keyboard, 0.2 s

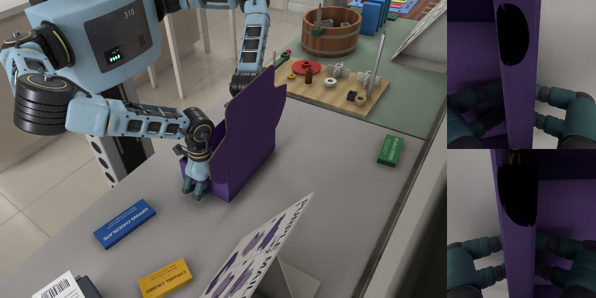R -105 688 589, -2 100 -4, 59 4 81, 5, tips 19 -8 105, 19 12 104, -19 13 105, -19 -8 103. L 44 686 784, 11 98 14, 59 -18 79, 13, tips 19 5 106, 19 -24 109, -19 -23 109, -19 5 107. Base. Camera 1486, -6 67 74, 100 8 0

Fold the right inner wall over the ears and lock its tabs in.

R> a1 s1 k1 j1 thumb 0 -1 1 index 0 1 1 middle 0 1 1 ring 0 -1 1 L> z2
